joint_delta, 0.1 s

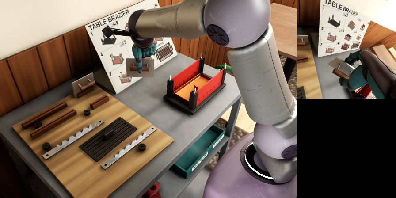R joints -54 30 -60 102 -3 36 52, 561 -17 206, 1 1 -100, 68 -73 0, 35, tips 15 21 124, 24 70 125, 6 70 125, -10 43 56, -22 42 51. Torso joints 680. Base. Camera -28 526 738, 54 -53 -65, -71 -71 0

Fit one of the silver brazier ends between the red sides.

R460517429522497559589485t501517496i499493498m499490497r500500500l500500500
